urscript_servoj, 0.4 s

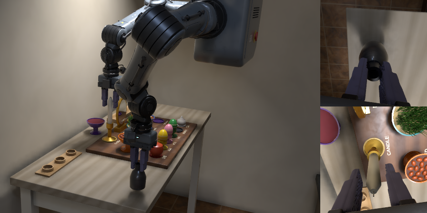R joints 93 -5 -113 80 -67 6 82, 443 70 181, 0 0 -100, -100 -8 0, 38. L joints 73 95 -126 137 -46 -34 24, 157 376 102, 0 0 -100, 100 -5 0, 23. Torso joints 668. Base. Camera -281 1340 634, 35 -89 -30, -92 -38 7
servoj([1.6179, -0.0940, -1.9804, 1.4031, -1.1716, 0.1108, 1.4282]) # right
rq_move(151) # right
servoj([1.2708, 1.6508, -2.1997, 2.3831, -0.8072, -0.5995, 0.4232]) # left
rq_move(194) # left
set_torso([0.668])
set_base([0.000, 0.000, 0.0000])

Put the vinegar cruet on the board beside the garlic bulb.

servoj([1.7521, -0.0731, -1.9388, 1.4851, -1.2089, 0.2109, 1.4807]) # right
servoj([1.3383, 1.7621, -2.0542, 2.4401, -1.0265, -0.4895, 0.4741]) # left
rq_move(207) # left
set_torso([0.667])
set_base([0.000, 0.000, -0.0004])
